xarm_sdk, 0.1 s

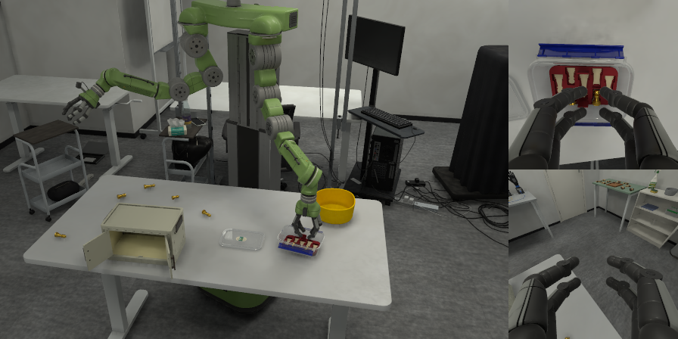R 600 -472 404, 82 -20 -54, -24 -97 0, 40, tips 18 -28 147, 18 28 146, -18 28 147, -18 -28 146. L 347 582 78, 0 0 -100, -22 98 0, 17, tips 18 17 147, 18 -17 147, -18 -18 147, -18 18 147. Base. Camera 1671 1272 1130, -72 -51 -46, -58 82 0
right.set_servo_cartesian([599.7, -472.3, 403.6, 179.7, -57.5, -13.6])
right.set_gripper_position(268)
right.move_thumb(18.4, -27.7, 146.7)
right.move_index(18.4, 28.1, 146.5)
right.move_middle(-18.4, 27.6, 146.5)
right.move_ring(-18.4, -28.0, 146.5)
left.set_servo_cartesian([346.9, 582.3, 78.3, 179.9, 0.2, -167.2])
left.set_gripper_position(118)
left.move_thumb(18.4, 16.6, 146.7)
left.move_index(18.4, -16.9, 146.7)
left.move_middle(-18.4, -17.7, 146.8)
left.move_ring(-18.4, 17.7, 147.2)
base.move(0.0, 0.0, 0.0)

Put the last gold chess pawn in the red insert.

right.set_servo_cartesian([599.7, -472.7, 403.4, 179.9, -57.5, -13.7])
right.set_gripper_position(271)
right.move_thumb(18.4, -27.8, 146.7)
right.move_index(18.4, 28.4, 146.4)
right.move_middle(-18.4, 27.5, 146.5)
right.move_ring(-18.4, -28.4, 146.4)
left.set_servo_cartesian([347.5, 532.8, 101.2, 180.1, -0.2, -169.6])
left.set_gripper_position(150)
left.move_thumb(18.4, 19.2, 146.7)
left.move_index(18.4, -19.3, 146.7)
left.move_middle(-18.4, -18.3, 146.8)
left.move_ring(-18.4, 17.9, 146.9)
